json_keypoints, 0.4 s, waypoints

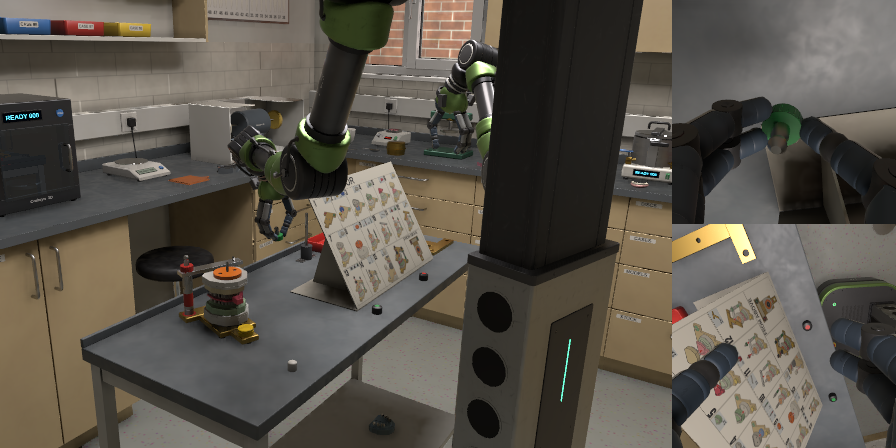R 423 -390 334, 0 0 -100, -100 -3 0, 61, tips 0 -40 146, 12 39 147, -12 38 147. L 589 37 131, -2 -3 -100, 9 -100 3, 18, tips 0 18 145, 12 -17 147, -12 -18 147. Base. Camera -599 839 590, 73 -61 -29, -64 -77 2
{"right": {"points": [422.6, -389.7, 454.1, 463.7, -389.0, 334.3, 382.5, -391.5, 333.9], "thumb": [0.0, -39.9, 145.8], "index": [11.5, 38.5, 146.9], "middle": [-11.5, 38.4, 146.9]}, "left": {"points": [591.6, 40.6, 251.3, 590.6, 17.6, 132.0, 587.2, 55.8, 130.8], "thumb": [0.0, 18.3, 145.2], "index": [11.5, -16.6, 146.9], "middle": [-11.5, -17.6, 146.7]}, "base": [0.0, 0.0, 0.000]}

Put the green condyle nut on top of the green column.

{"right": {"points": [425.6, -392.1, 452.4, 466.8, -391.3, 332.5, 385.0, -393.9, 332.3], "thumb": [0.0, -40.2, 145.8], "index": [11.5, 38.9, 146.9], "middle": [-11.5, 38.8, 146.9]}, "left": {"points": [594.1, 38.5, 250.4, 592.3, 23.0, 130.9, 590.2, 46.5, 130.2], "thumb": [0.0, 11.9, 143.4], "index": [11.5, -12.3, 145.3], "middle": [-11.5, -11.5, 144.7]}, "base": [-62.6, -63.5, 0.210]}
